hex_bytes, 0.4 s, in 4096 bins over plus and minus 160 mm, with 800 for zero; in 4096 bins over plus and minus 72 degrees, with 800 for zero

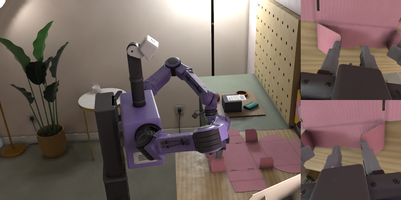R 251 980 1449, 0 94 34, 2 34 -94, 42. L 247 980 1576, 2 94 -34, 3 -34 -94, 42. Base. Camera 1063, -4 42 91, 100 8 0

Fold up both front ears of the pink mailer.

81D86F8127D17FD7FA86D81979981D8317FF7FD86D800800800
